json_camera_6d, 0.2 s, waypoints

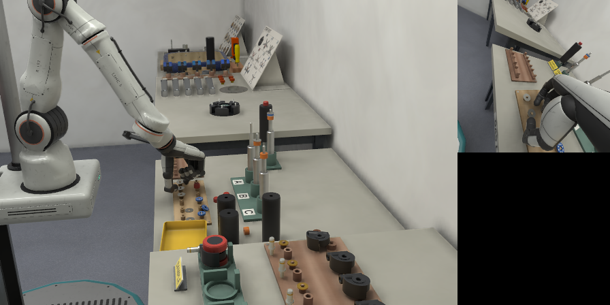R -150 113 1649, 4 93 38, 55 -33 76, 20, tips 25 38 155, 24 95 157, 9 62 105, -14 57 94, -30 55 84. Base. Camera 701, -3 -94 -35
{"arm": {"position": [-0.150, 0.113, 1.649], "rotation": [-0.832, -0.178, 0.526, 0.553, -0.333, 0.763], "gripper": 0.020, "thumb": [0.025, 0.038, 0.155], "index": [0.024, 0.095, 0.157], "middle": [0.009, 0.062, 0.105], "ring": [-0.014, 0.057, 0.094], "little": [-0.030, 0.055, 0.084]}, "base": [0.000, 0.000, 0.000]}

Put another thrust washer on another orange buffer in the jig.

{"arm": {"position": [-0.149, 0.117, 1.651], "rotation": [-0.831, -0.175, 0.528, 0.554, -0.337, 0.761], "gripper": 0.019, "thumb": [0.025, 0.038, 0.155], "index": [0.024, 0.095, 0.157], "middle": [0.009, 0.062, 0.105], "ring": [-0.014, 0.058, 0.093], "little": [-0.030, 0.055, 0.084]}, "base": [0.000, 0.000, 0.000]}
